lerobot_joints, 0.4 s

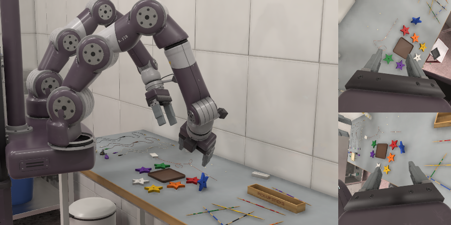R joints 31 29 14 114 60 52 70, 415 -224 157, 25 66 -71, 54 -71 -46, 75. L joints 7 29 11 105 51 42 79, 481 122 173, 14 -50 -85, -82 -54 18, 66. Torso joints 702. Base. Camera -220 -1451 569, 40 89 -21, 91 -41 0
{"right_j1.pos": 31.2, "right_j2.pos": 29.3, "right_j3.pos": 14.5, "right_j4.pos": 113.6, "right_j5.pos": 60.3, "right_j6.pos": 52.5, "right_j7.pos": 69.7, "right_grip.pos": 79, "left_j1.pos": 6.8, "left_j2.pos": 28.6, "left_j3.pos": 11.0, "left_j4.pos": 104.8, "left_j5.pos": 50.5, "left_j6.pos": 42.1, "left_j7.pos": 79.0, "left_grip.pos": 70, "t1.pos": 701.7, "forward.pos": 0.0, "left.pos": 0.0, "turn_left.pos": 0.0}

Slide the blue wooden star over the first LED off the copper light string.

{"right_j1.pos": 29.5, "right_j2.pos": 36.1, "right_j3.pos": 12.5, "right_j4.pos": 108.4, "right_j5.pos": 61.2, "right_j6.pos": 52.5, "right_j7.pos": 88.2, "right_grip.pos": 70, "left_j1.pos": 6.1, "left_j2.pos": 35.7, "left_j3.pos": 12.4, "left_j4.pos": 98.0, "left_j5.pos": 55.2, "left_j6.pos": 43.8, "left_j7.pos": 69.8, "left_grip.pos": 53, "t1.pos": 701.8, "forward.pos": 0.0, "left.pos": 0.0, "turn_left.pos": 0.0}
